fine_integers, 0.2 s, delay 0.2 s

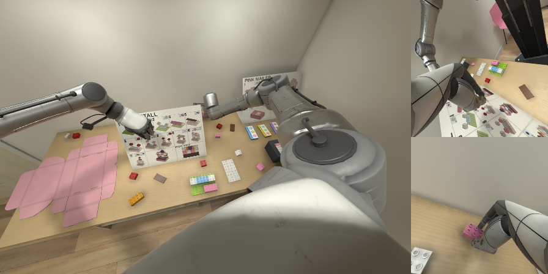R 737 -438 45, 6 8 -100, 80 -60 0, 13, tips 15 29 134, 16 71 135, 7 47 70, -10 44 62. L 564 -28 253, 13 -15 -98, 74 67 -1, 0, tips 17 -42 133, 18 -55 135, 7 -48 73, -11 -45 65. Base. Head -33 52. Camera 121 -42 734, 51 -33 -79, -54 -84 0
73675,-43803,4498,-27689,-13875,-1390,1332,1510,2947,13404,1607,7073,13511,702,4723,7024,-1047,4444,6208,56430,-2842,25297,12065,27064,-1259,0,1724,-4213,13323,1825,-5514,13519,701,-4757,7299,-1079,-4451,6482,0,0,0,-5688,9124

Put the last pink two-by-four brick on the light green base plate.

73334,-44632,13770,-26762,-15442,-1471,56,1918,5936,12340,2106,4262,12410,699,4774,6814,-1147,4668,6038,56415,-2851,25296,12062,27059,-1254,0,1751,-4405,13270,1931,-5223,13440,703,-4757,7310,-1077,-4439,6442,-4,5,2,-5660,9120
